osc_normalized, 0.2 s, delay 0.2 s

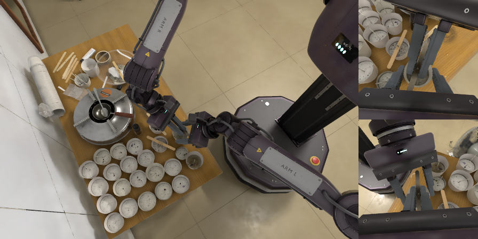R 493 -168 77, -33 58 -75, 87 49 0, 9. L 489 -168 44, 48 -47 -74, -70 -71 0, 58. Camera 643 81 849, -20 -34 -92, -86 51 -1

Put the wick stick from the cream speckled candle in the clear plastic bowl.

[-0.001, -0.003, 0.004, 0.000, 0.000, 0.000, 1.00, 0.003, 0.000, 0.000, 0.000, 0.000, 0.000, -0.31]
